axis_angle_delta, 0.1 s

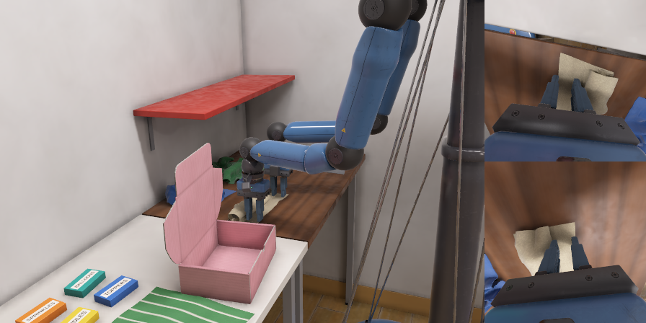R 471 -106 22, 0 0 -100, -100 -1 0, 26. L 473 107 21, 0 1 -100, 100 0 0, 27. Base. Camera -91 1332 642, 42 -86 -31, -90 -42 -5

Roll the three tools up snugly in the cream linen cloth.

right position: 0.0 0.0 -0.7; rotation: 0.12 -0.93 0.35 0.1
left position: -0.1 0.0 -0.6; rotation: -0.65 -0.74 0.17 0.6
base: 0.0 0.0 0.0
